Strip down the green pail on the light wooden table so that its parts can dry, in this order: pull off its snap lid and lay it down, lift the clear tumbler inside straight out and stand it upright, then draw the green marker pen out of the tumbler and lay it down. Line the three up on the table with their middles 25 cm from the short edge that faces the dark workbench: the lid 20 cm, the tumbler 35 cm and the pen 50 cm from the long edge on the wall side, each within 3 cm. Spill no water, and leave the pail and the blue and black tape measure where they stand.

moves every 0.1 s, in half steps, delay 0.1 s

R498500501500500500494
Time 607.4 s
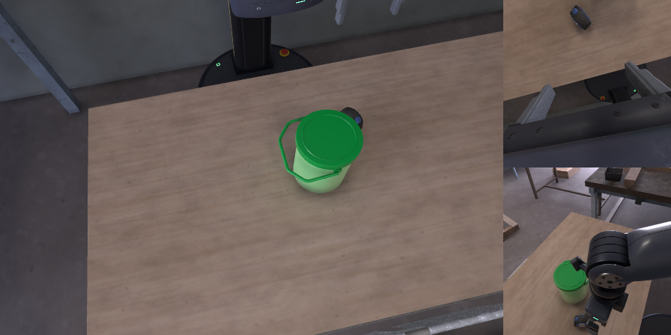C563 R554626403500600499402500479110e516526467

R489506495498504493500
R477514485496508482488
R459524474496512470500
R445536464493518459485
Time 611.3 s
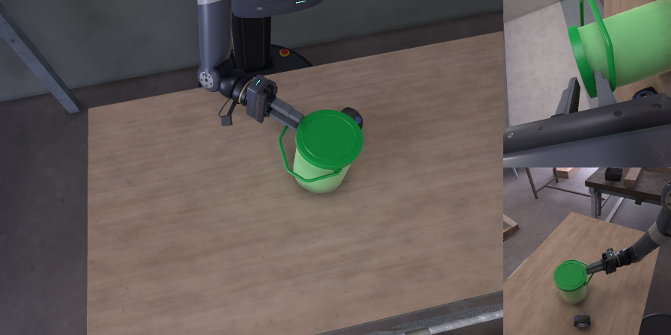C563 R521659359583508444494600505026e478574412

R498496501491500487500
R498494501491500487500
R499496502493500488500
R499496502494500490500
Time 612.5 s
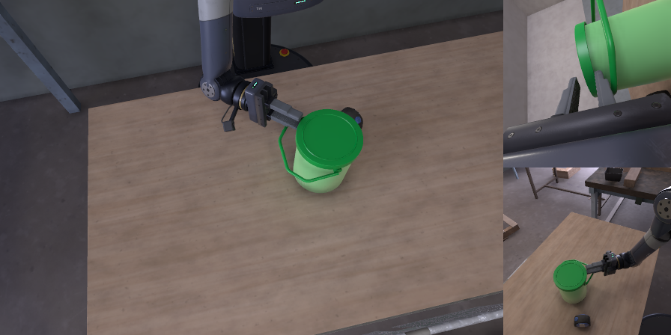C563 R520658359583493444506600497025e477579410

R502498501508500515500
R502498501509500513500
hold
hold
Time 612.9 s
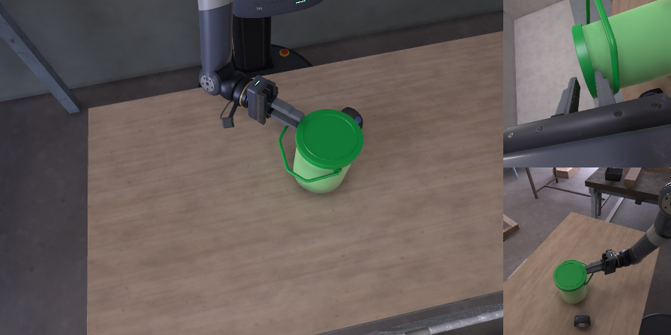C563 R521658359583505444496600503026e478574412

hold
R499498502500500500495
hold
R499498502500500500495
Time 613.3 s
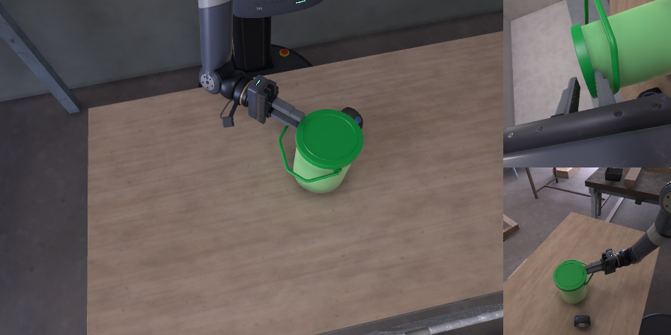C563 R521658359583505444496600503021e478574412

R500498500500500500495
hold
R499498502500500500495
hold
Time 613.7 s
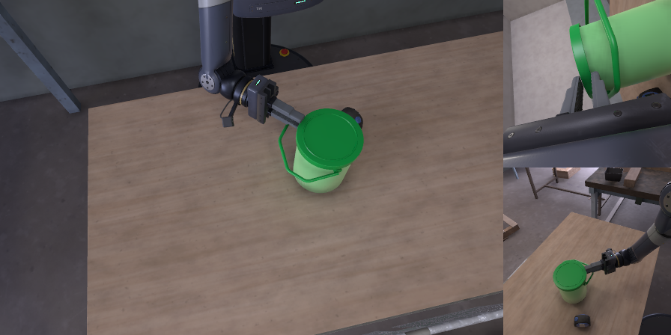C563 R521658359583505444496600503016e478573412

hold
hold
hold
hold
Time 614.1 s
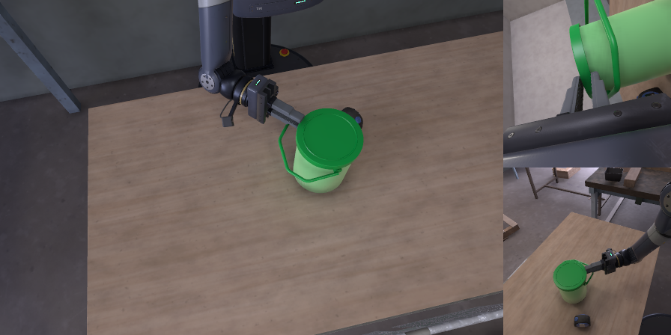C563 R521658359583505444496600503015e478573412

R499486502
R499472502
R499458502
R495452503
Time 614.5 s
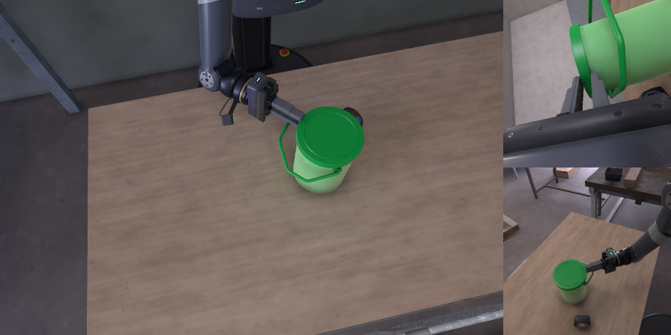C563 R521655359583505444496600504015e479569415

R471460507
R441472511499500502500
R417486515
R404496518
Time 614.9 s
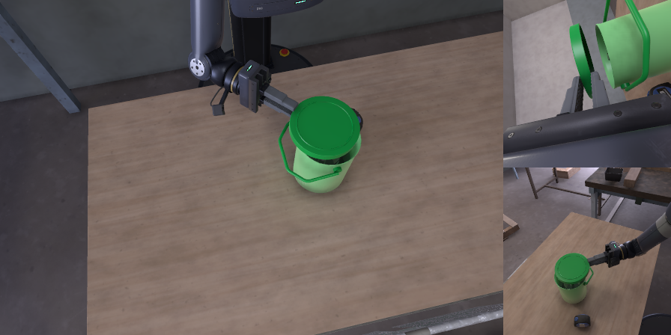C563 R512647361583506444495600503015e471564420

R400504516501500502500
R400508516503500503500
R402514517503500505500
R400522516503500505500
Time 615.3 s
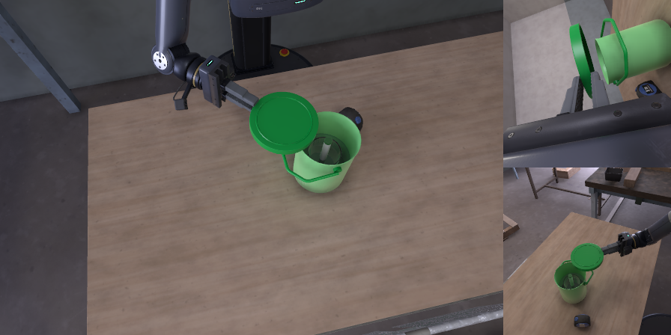C563 R490649364583509444493600505015e457566426

R404532518505500505500
R407538516504500507500
R408544517506500510500
R411548515506500510500
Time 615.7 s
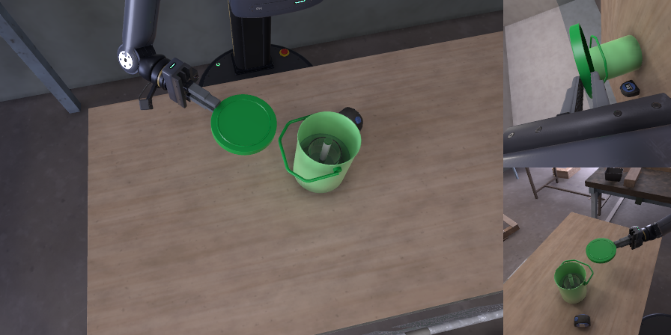C563 R469656368582514445488599508015e445574430

R411550515506500510500
R413550516506500508500
R410550517506502508500
R413550516506502510500
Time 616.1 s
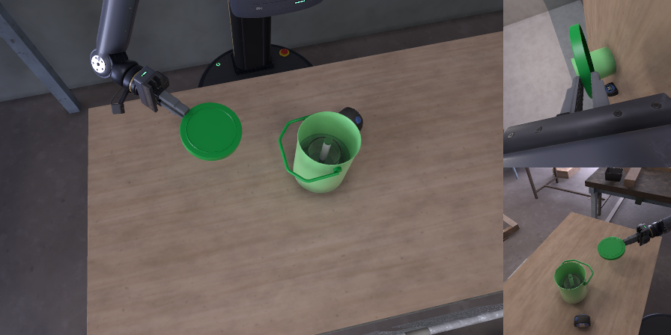C563 R450667371581522446482598513015e435585434

R413550516506500510500
R422550514506500508500
R444552510
R465556507501500504500
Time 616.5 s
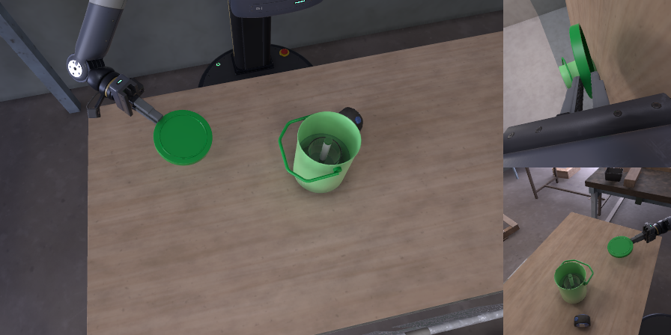C563 R431678374579530447476596517015e428598438

R485548502
R494536500501502502510
R500520500501502502507
R502506501503500505504
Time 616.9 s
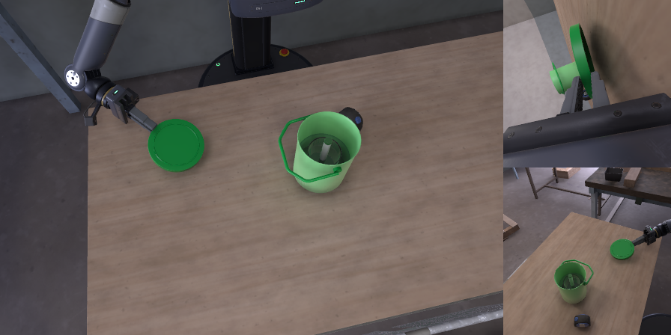C563 R428688375579531447474595518023e427606438

R502504501504500507500
R502508501506500510500
R502512501507500512500
R501516502509500513500
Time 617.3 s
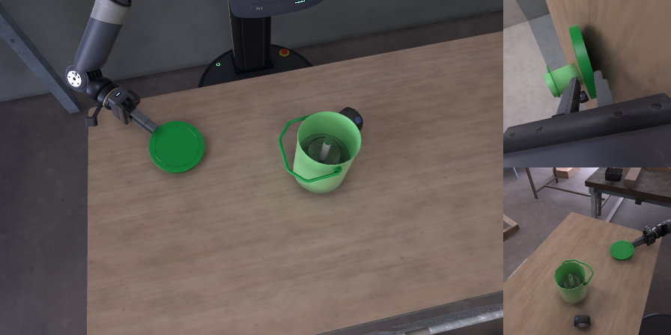C563 R428690375577538448469593521024e427603437

R499516502509500513500
R499514502508500510505
R499512502508500510500
R499510502507500512503
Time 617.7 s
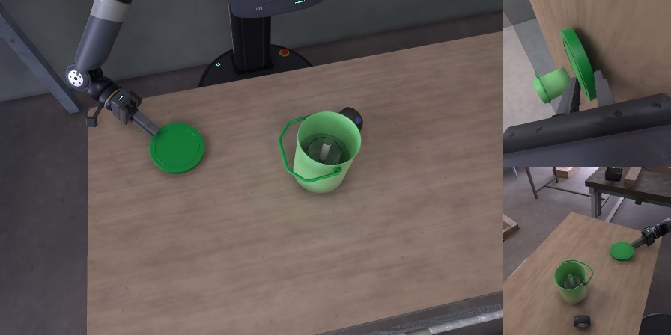C563 R428693375573547451461588527029e428601437

R497504503507500512500
R497500505507500512504
R497498505509500513500
R495498505509500513503
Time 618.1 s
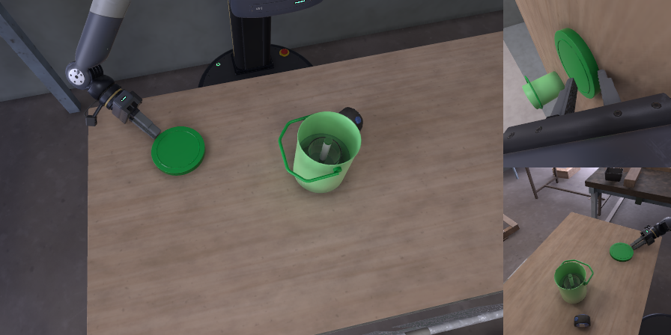C563 R427694375569556454453583531035e430596436

R495498505508500510500
R497498505506500510500
R499498502504500507500
R500498500
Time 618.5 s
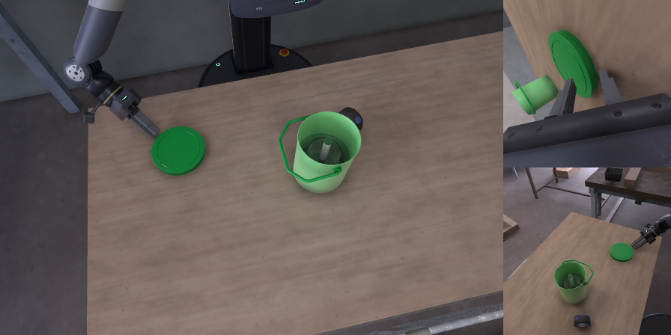C563 R426694376564564457447577536038e431592436

hold
hold
R499476504503500505496
R501452504508500510500
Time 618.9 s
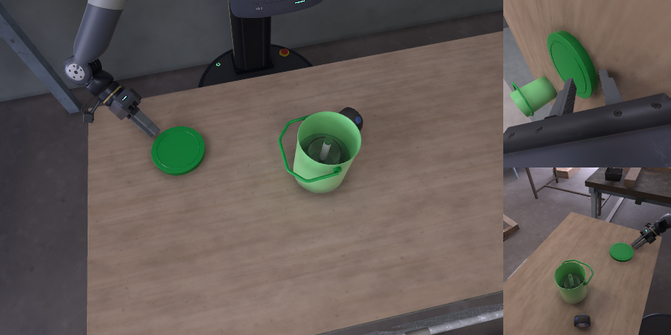C563 R426694376563565457447576536037e432590436

R519434499510500515495
R541430494512500518500
R567438489514500518497
R585456484512498516495
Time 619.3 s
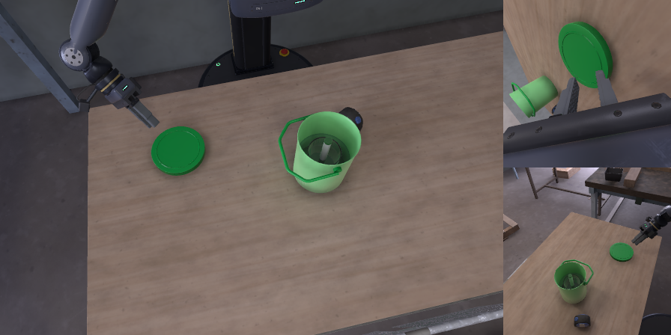C563 R431680375555575462438566542026e442570435

R592464481512498516500
R594462482512500518500
R594462482510500517500
R594462482510500515495
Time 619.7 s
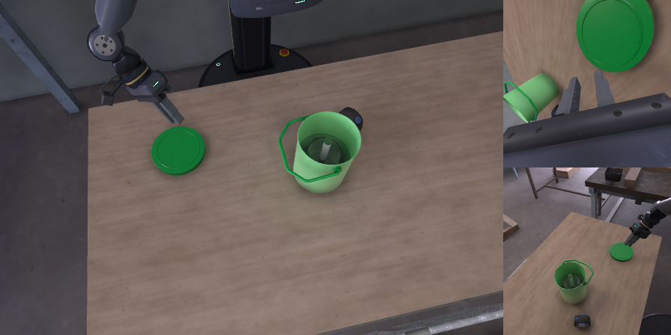C563 R451672371544584470430554547024e459556433

R592462481512500516500
R594462482512500516500
R596460481510500515500
R592462481510500515496
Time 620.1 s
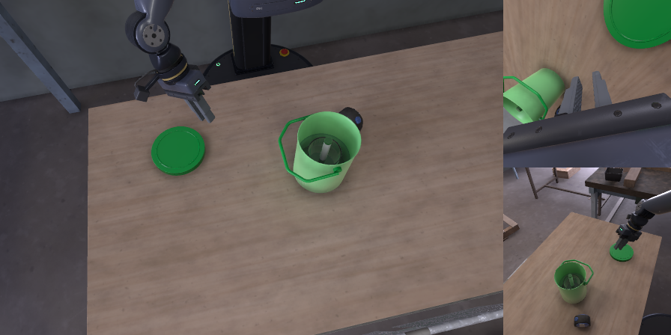C563 R471664367534591477425541552019e476547433

R592462481512498516500
R590464481512498516500
R594468482512500518500
R596476481512500518500
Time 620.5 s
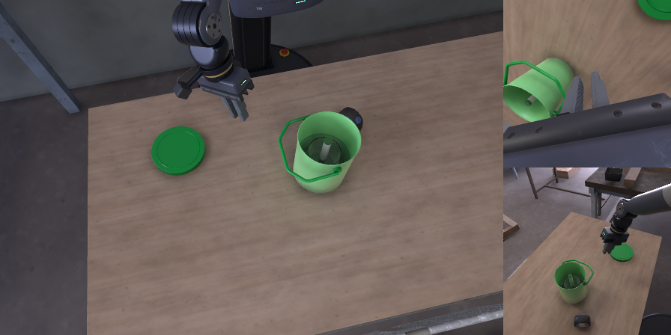C563 R492656362522596485420527554015e492543433

R598484481512500516500
R596490481510500515497
R594496482510500517497
R592500483510500515500
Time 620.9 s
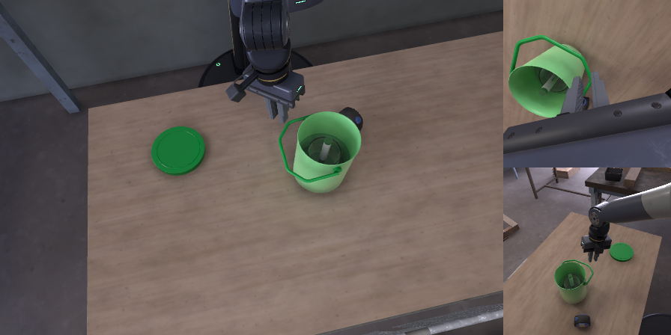C563 R513653358509599494418511555012e505546429

R576500485509500513500
R555500490508500510500
R526498495
hold
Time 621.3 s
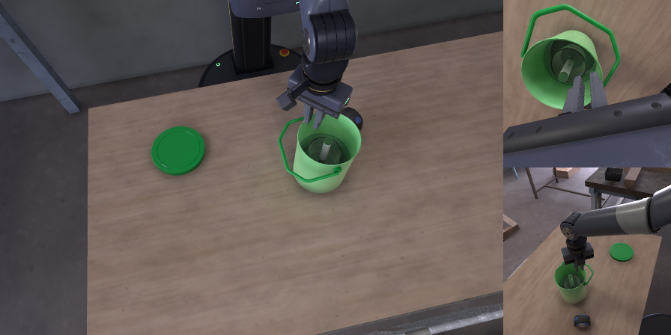C563 R528653355500600500417500556012e514551426

hold
hold
R499500502
hold
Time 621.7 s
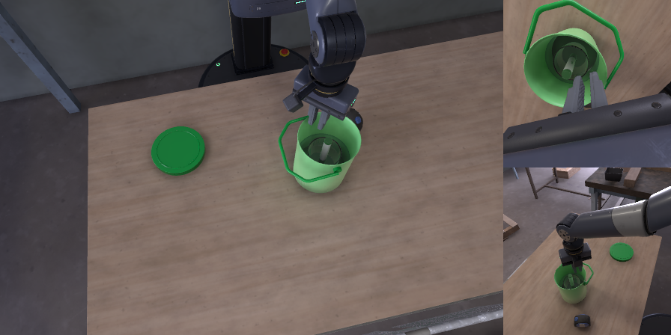C563 R528653354500600500417500556012e514551426

R497500503
hold
hold
hold
R498516499
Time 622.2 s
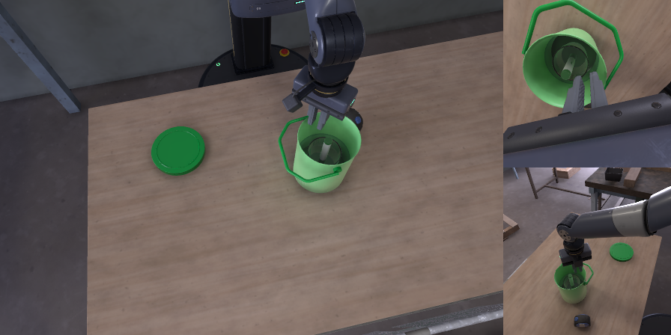C563 R528654355500600500417500556012e513551426

R499538498
R499554498
R498560499
R498562501
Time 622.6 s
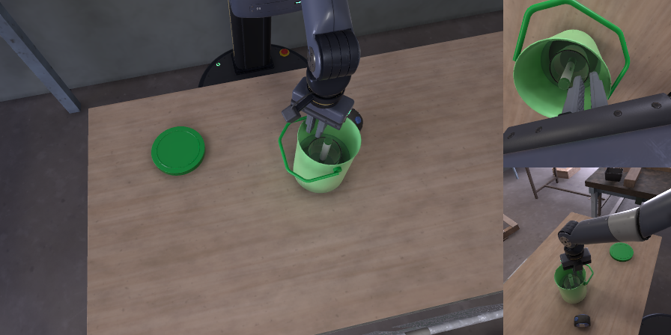C563 R528664354500600500417500556012e514556421

R498560501
R499548502
R499536502
R499530502
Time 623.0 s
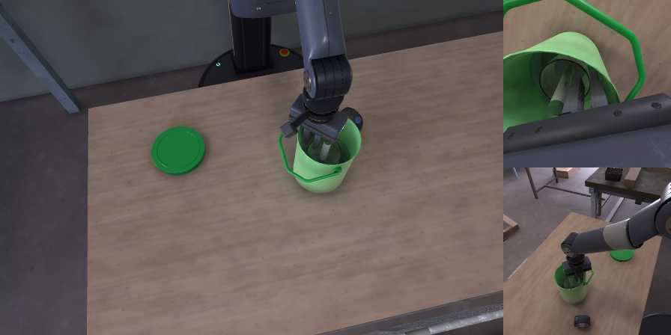C563 R528675354500600500417500556012e515562417

R498528501
R498516501
hold
R499498502
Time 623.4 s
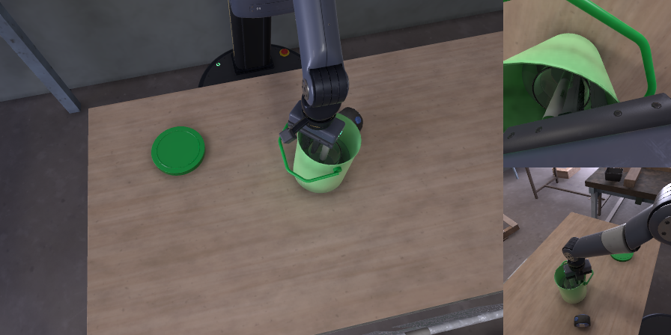C563 R528679354500600500417500556012e515564416

R500498500499500502497
R499498502499500502497
R499498502500500500497
hold
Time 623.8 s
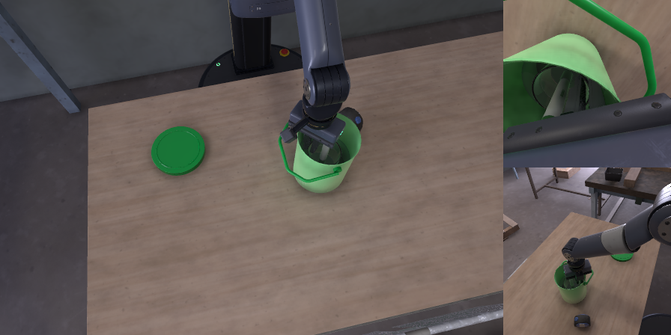C563 R528679354500600500417500556005e515564416

hold
hold
R499498502500500500497
hold
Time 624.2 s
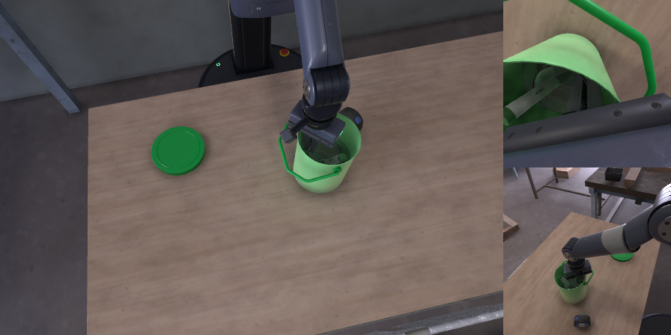C563 R528679354500600500417500556004e515564416

hold
R499498502498500499505
R499496502
R499486502
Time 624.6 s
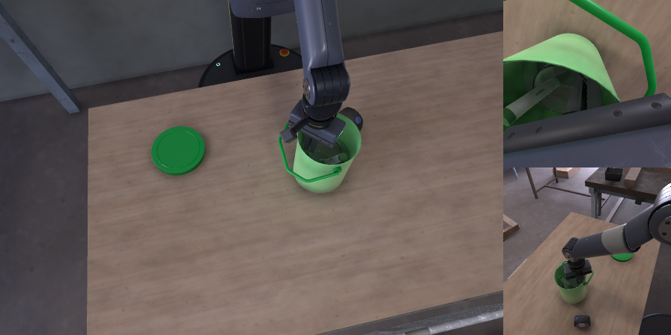C563 R528679354500600499417500556004e515564416

R498474501
R498462501
R498454501
R500452500
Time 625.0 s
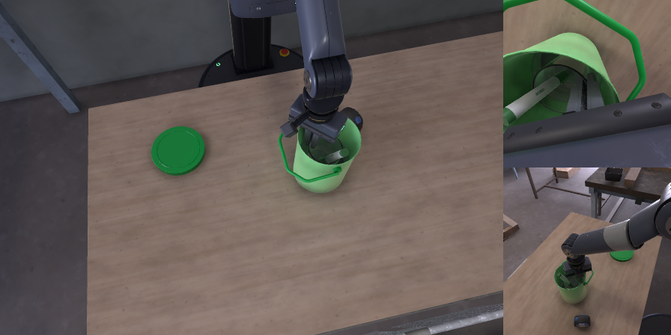C563 R527672354500600500417500556004e515560419

R500448500
R499438502
R500424500
R500414500
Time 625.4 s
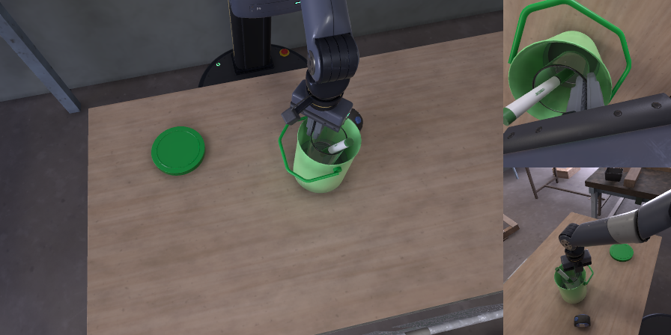C563 R528659354500600500417500556004e514553424

R500414500
R498416501
R498422501
R498432499
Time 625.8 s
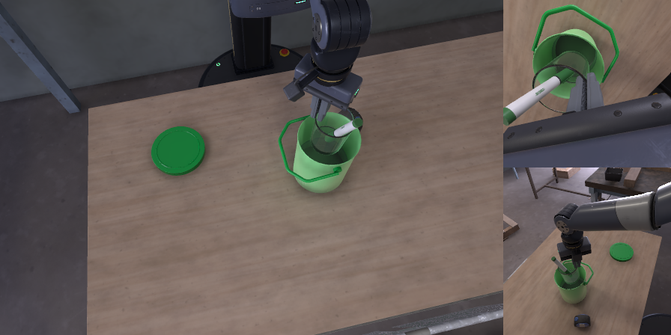C563 R527641354500600500417500556004e513547430

R499454502
R499474502
hold
hold
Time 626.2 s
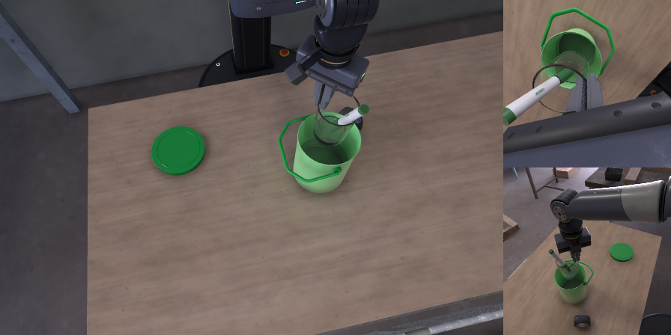C563 R528635354499600500417500556004e512545431

hold
hold
R499496502501500498500
hold
